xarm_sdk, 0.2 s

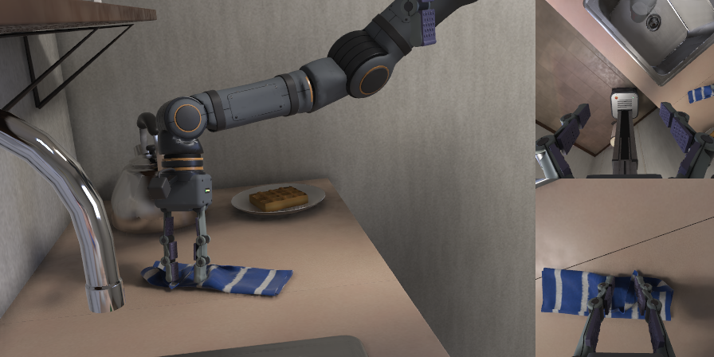R 546 -516 28, 22 11 -97, 42 -91 -1, 33. L 630 -15 358, 0 0 -100, 0 -100 0, 106. Camera 1095 157 394, -72 -64 -26, -65 76 -8
right.set_servo_cartesian([545.6, -516.1, 28.4, -179.2, -14.1, 24.7])
right.set_gripper_position(264)
left.set_servo_cartesian([630.4, -15.5, 358.4, -179.9, 0.2, 0.0])
left.set_gripper_position(850)

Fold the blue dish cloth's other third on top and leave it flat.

right.set_servo_cartesian([547.1, -518.8, 41.6, -179.1, -14.2, 24.7])
right.set_gripper_position(192)
left.set_servo_cartesian([630.4, -15.5, 358.4, -179.9, 0.1, 0.0])
